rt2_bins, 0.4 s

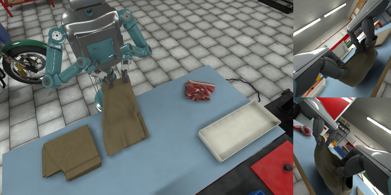R 477 -73 172, 48 21 -85, 79 34 52, 1, tips 16 34 125, 21 50 126, 4 50 125. L 484 30 172, 46 -25 -85, -76 38 -52, 0, tips 15 -35 125, 21 -50 126, 4 -50 125. Base. Camera 1188 -180 956, -53 27 -81, 49 87 -2

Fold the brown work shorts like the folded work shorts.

0 139 123 154 111 167 128 255 128 128 128 128 128 128 128 128 128 137 123 154 147 165 130 255 128 128 128 128 128 128 128 128 128 128 128 128
